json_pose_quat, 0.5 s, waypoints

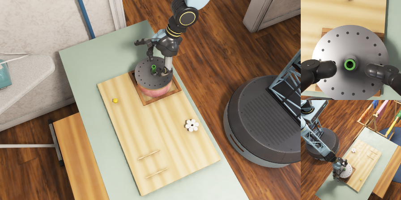R 692 -379 153, 45 -2 -89, -10 -100 -2, 42, tips 0 -34 158, 30 124 157, 0 32 160, -30 124 157. Camera 990 136 1076, -20 -38 -90, -85 52 -3
{"arm": {"position": [0.692, -0.379, 0.153], "rotation": [0.000, -0.972, 0.050, -0.231], "gripper": 0.042, "thumb": [0.000, -0.034, 0.158], "index": [0.030, 0.124, 0.157], "middle": [0.000, 0.032, 0.160], "ring": [-0.030, 0.124, 0.157]}}

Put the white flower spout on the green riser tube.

{"arm": {"position": [0.692, -0.380, 0.152], "rotation": [0.001, -0.972, 0.050, -0.231], "gripper": 0.119, "thumb": [0.000, -0.078, 0.179], "middle": [0.000, 0.079, 0.180], "ring": [-0.030, 0.124, 0.158]}}
